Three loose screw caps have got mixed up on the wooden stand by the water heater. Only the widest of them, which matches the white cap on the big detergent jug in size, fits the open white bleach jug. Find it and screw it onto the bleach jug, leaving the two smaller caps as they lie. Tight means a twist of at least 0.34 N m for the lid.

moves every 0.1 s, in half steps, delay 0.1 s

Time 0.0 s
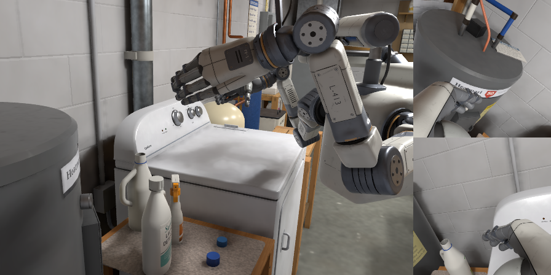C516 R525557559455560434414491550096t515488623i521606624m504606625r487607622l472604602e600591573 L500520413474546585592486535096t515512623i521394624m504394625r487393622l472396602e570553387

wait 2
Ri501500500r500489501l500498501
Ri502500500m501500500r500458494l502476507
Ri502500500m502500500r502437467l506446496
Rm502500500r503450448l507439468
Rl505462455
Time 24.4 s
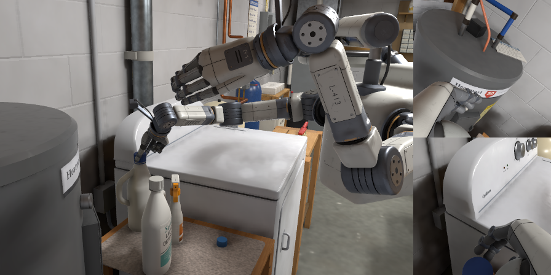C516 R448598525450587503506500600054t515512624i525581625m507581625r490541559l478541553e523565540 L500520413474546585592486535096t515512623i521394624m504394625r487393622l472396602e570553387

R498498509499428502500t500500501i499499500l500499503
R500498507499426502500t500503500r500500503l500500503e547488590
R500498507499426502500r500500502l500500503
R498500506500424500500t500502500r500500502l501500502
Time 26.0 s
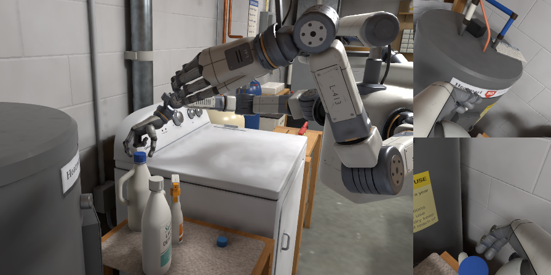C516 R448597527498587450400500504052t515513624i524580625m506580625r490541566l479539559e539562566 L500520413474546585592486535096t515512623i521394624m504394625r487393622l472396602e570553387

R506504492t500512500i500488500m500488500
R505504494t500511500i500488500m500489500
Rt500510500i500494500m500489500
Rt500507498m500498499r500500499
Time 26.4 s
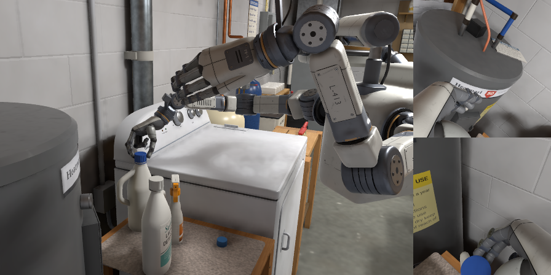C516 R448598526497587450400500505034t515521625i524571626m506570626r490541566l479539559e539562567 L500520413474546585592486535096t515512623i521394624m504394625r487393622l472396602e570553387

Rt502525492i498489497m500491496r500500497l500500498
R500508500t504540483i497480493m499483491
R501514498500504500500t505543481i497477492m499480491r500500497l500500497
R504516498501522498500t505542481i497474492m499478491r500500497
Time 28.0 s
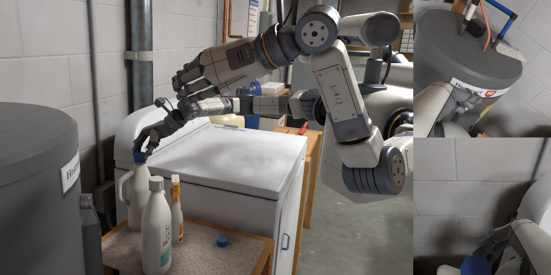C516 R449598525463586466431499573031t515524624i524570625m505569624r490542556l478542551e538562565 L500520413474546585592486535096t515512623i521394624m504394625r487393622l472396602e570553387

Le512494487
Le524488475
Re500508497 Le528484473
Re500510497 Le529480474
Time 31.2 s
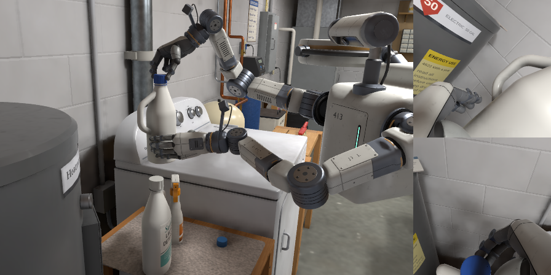C516 R467531517475587458414500551031t516524624i521570625m505568625r490543556l478542551e532541558 L472579510442521579580500559096t515512623i521394624m504394625r487393622l472396602e557577432

L469512544e494478561
L480506527e497482540
R503496500497500500500t503544480i499475491 L492502511
L499500502
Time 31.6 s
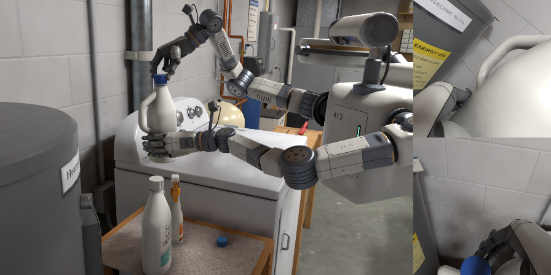C516 R467531517475587457414500551031t514524624i522570625m505568625r490543556l478542551e532541558 L467581516442521579580500560096t515512623i521394624m504394625r487393622l472396602e556573441

hold
hold
Lt500488501m500512500r500512500l500509504
hold
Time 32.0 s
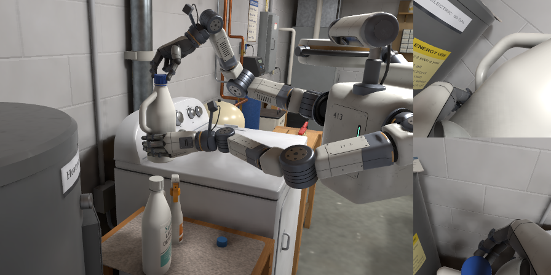C516 R467531517475587457414500551031t512524624i523570625m505569625r490543556l478542551e532541559 L467581516442521579580500560096t515509624i521394624m504397625r488396622l472398603e556573441

Rt508543481 Lt500487501m500512500r500511500l500507503
Lt500497500i500501500m500501500r500501500l500500501
Lt500482502i500510503m500504500r500501500
Lt501463499i499519504m500509500r500503500
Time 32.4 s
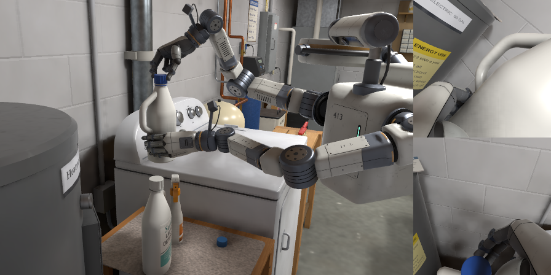C516 R467531517475587457414500551031t512524624i523570625m505569625r490543556l478542551e532541558 L467581516442521579580500560086t515501624i521397625m504403625r487403621l472403606e556573441

Lt503451493i499525504m500515499r500508501
Lt503453493m500516499
R502498501500508500500 Lt503452491i500524503m500518499r501509501l501502501
R503502500500522500500
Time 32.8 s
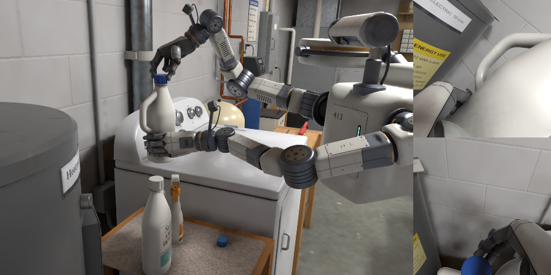C516 R467531517474587457415500553031t512524624i523570625m505569625r490543556l478542551e532541558 L467581516442521579580500559080t515497625i521400626m504403625r487404622l472403606e556573441

R504502498500532500500e496494492
R504502498500536500500t509543480
R504500498500536500500 L500496500500500500500
R502500497500536500500e493482482
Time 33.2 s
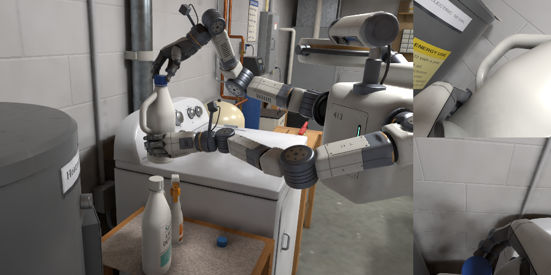C516 R467532517464586465431501572030t510524624i523570625m506569625r490543556l478542551e530539555 L467581516442521579581500559080t514497625i521401626m504404625r488404622l473405607e556573441

R502500497501536498500t512543481m500478490e496472482
R502500497501536498500e502462487
R502502497502530501500t514542481i497475491e508462493
R501502498502522501500e506472495
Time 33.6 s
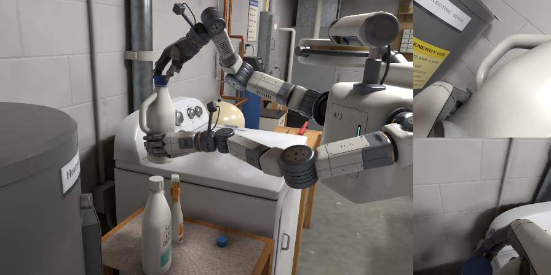C516 R467532517457587474450501586030t509525623i524570625m508570626r490543556l478542551e531532552 L467581516443521579581500559080t513497625i521401626m503404625r487404622l473405607e556573441

R501502498500516500500t516542481m497476489e505478494
R501500498500514500500 Lt506453492i499521503r500508501
R501500498502514501500e503482492 L503496500
R500500500502514501500t518542481i495475491e505480494
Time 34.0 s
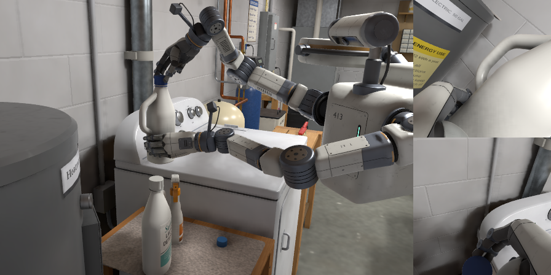C516 R468532517455587478457501590030t509525623i525570625m508570626r490543556l478542551e531529551 L467581516443521580581499558080t513497625i520401626m503404625r487404622l473405607e556573441

R500502500502514501500e504478491
R501502498502514501500
R501500498500514500500t519543480e501484488
R502496501500496500500e500502503 L500500500500500500500
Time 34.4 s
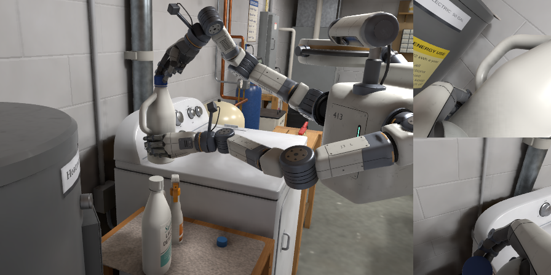C516 R467532517453587482466501594030t509525623i523570625m507570626r490543556l478542551e532524550 L467581516443521580581500558080t513497625i520400626m503404625r487404622l473405607e556573440

hold
Rt519543480
hold
hold
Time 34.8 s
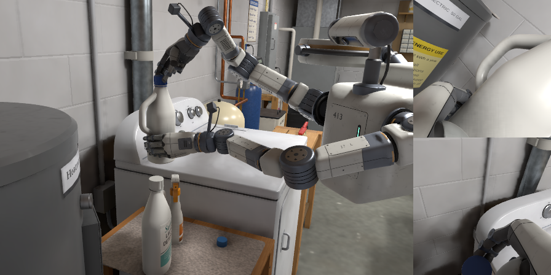C516 R467532517454587480461501592031t511525624i523571625m507570626r490543556l478542551e532525551 L467581516444521581582500557080t514498625i520400626m503404625r487404622l473405607e556573440

L502498497t503473499i500512503m501509500r500504500
L504498495t500497500i500501500m500501500r500501500
Lt500502500i500499500m500498500r500498500l500498499
L505498496t500502501i500498500m500495500r500495500l500496498
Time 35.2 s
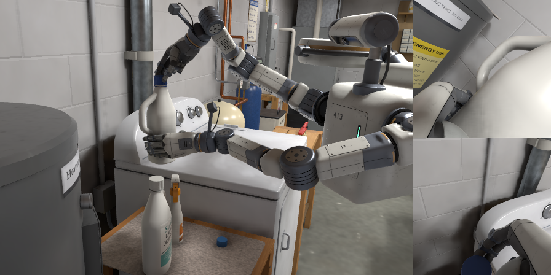C516 R467532517454587480461500592031t513524624i523571626m507570625r490543556l478542551e532525551 L467581516444521580582499557085t514502624i520399626m503405626r487405622l473405607e556573439

L516494479t501508500i500497499m500490500r500492500l500492496
L530490457t501510498i501497499r500492500
Rt506544480m499481491 L541484438t502508498r501494500l499493496e506510419
Rt501544480 L550482430t501503499i501499500m501498500e508504409
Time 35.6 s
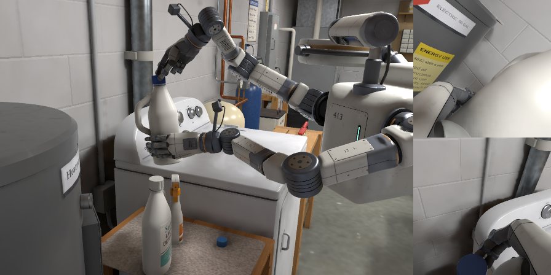C516 R467532517454587481462500592029t527524624i522571625m505565624r490543556l478542551e532525551 L471579509443521580581499558096t515512623i521394624m503395626r487395622l473398603e556575433

Rt497543481m500485493 L551482428t500499500e518510413
R495496504t494542481 L548484433e527522428
R469494514499498502500e503492500 L539486442i500501500
R441496528499494502500t495542481e502492497 L528490456
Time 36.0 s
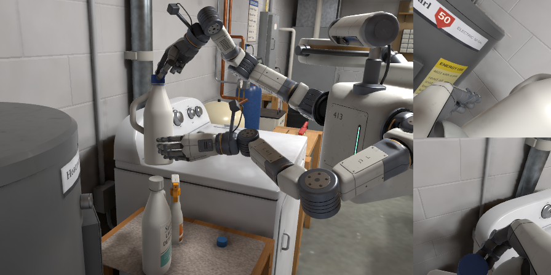C516 R466532517454587481462500592029t526524624i520571625m504565624r490543556l478542551e532525550 L482576495443521580581499558096t515512623i521394624m504393626r488393622l473398604e560577415

R427510538499490502500e498504499 L515494476
R427534538499486502500t496543481m502483492e495520506 L506498492i500497499
R451568526499488502500e498536523
R479594512499492502500t498543480
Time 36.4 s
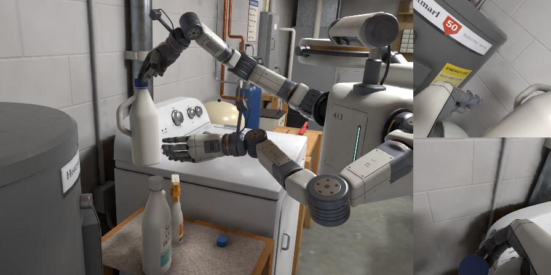C516 R450540525456587477454500589031t519524625i522571625m506568625r490543556l478542551e532528552 L485575490443521580581499558096t515512623i521397625m504393626r488393622l473398604e563578408

R499606502
R504604501i499474491m499479490
R504604501 L501498498
R502604501
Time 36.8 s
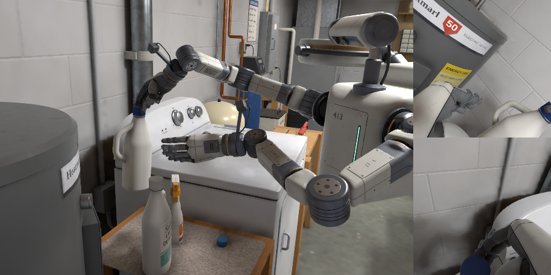C516 R450564525456586476452500588030t513524624i524570626m506568625r490543556l478542551e533539559 L485575490443521580581499558096t515512623i521396625m504393626r488393622l473398604e563578408

R502604501
R502602501t510543481i496476492
R503594500
R503580500e500522503
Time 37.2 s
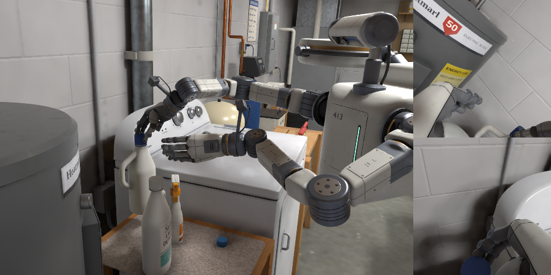C516 R450584525456587476452500588030t512524624i524570626m506569625r490543556l478542551e533546561 L485574490443521580581499558096t515512623i521396625m504393626r488393622l473398604e563578408

R503562500e498512499
R502540501499502502500
R502524501
R502512501500500500500
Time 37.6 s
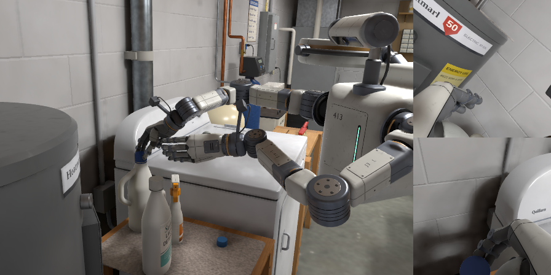C516 R450597525455586476453500588031t514524624i524570626m505568625r490543556l478542551e533549561 L485575490443521580581499558096t515512623i521396625m504393626r488393622l473398603e563578408

R501510498
R497510498
hold
hold
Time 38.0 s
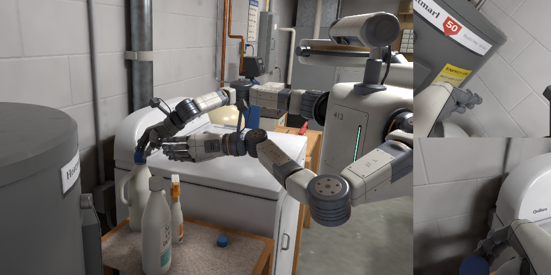C516 R449597525455586476453499588031t515523625i524570626m505568625r490543556l478542551e533550560 L485574490443521580581499558096t515512623i521396625m504393626r488393622l473398603e563578408

hold
hold
hold
L497502500
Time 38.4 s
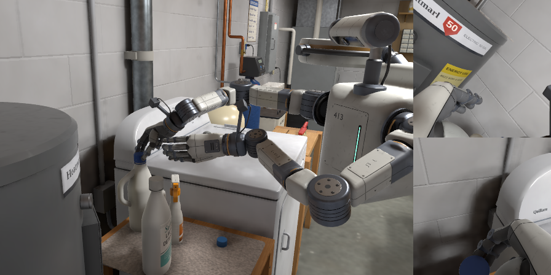C516 R449597525455586476453499588031t515523625i524570626m505568624r490543556l478542551e532550560 L485574490443521580581499558096t515512623i521396625m504393626r488393622l473398603e563578408

hold
hold
Rt506544480i497475491m500480491
hold
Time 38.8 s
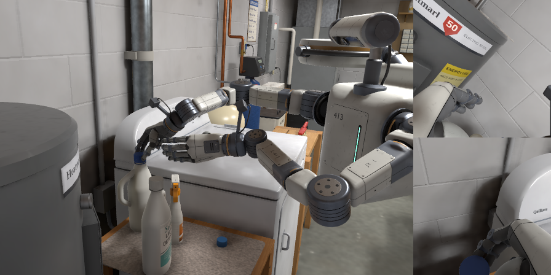C516 R449597525455586476453499588031t515523625i524570626m505568625r490543556l478542551e532550560 L485575490443521580581499558096t515512623i521396625m504393626r488393622l473397603e563578408

hold
R500510500t503528491i497485495m500488495
R500508500t500505499i499497499m500498499
Rt500498500i500502500m500502500
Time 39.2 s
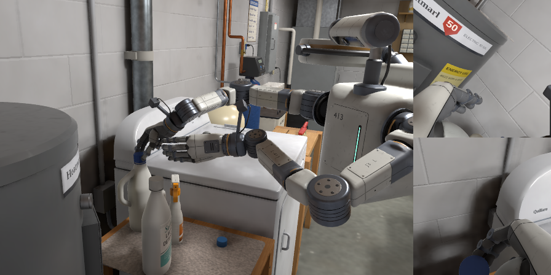C516 R449597525455586476453500588032t516522625i524570626m506568624r490543556l478542551e532550560 L485575490443521580581499558096t515512623i521396625m504393626r488393622l472397603e563578408

R502504501t500497499i500504500m500504500
R503482502t500492500i500507500m500508501r500499501l500499501
R506452505501500498500t500481499i499518499m500522500r500499502l500500503
R514428508t500482499i499513500m500516501r500500505l500499504
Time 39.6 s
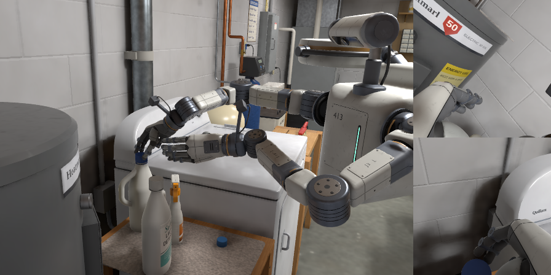C516 R450594525455586476453500588045t515516624i524576626m506575625r490542556l478541552e533550560 L485575490443521580581499558096t515512623i521396625m504393626r488393622l472397603e563578408

R520418510t500492500i500507500m500508500r500499504l501497504
R523418512t499501500r500499506l501498505
R522426514t500504501i500499500r500499505e515476514
R520436513t500503500r500499504e515480514
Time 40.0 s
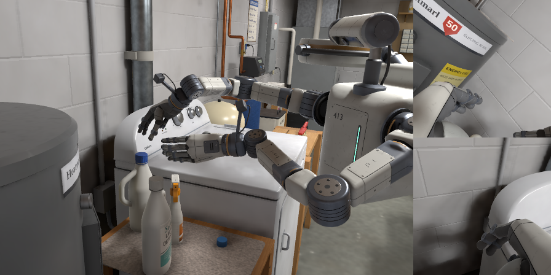C516 R455575528456586476453500588067t515505624i524587626m506587625r490541564l478539558e536544564 L485574490443521580581499558096t515512623i521396625m504393626r488393622l472397603e563578408

R517452508r500500502l501500502e510484507 L500500500
R509476504t500501500
R503492502r500500501l500500501
R500500500
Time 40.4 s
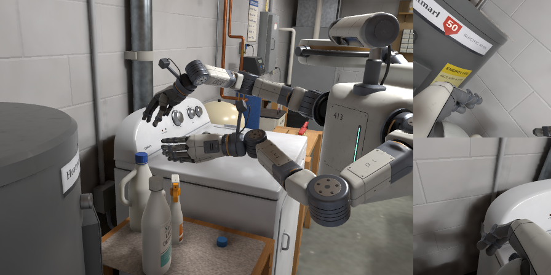C516 R457569529456586476453500588065t515507624i524587625m506587625r490540566l479539560e538542565 L485575490443521580581499558096t515512623i521396625m504393626r488393622l472397603e563578408

hold
hold
hold
hold
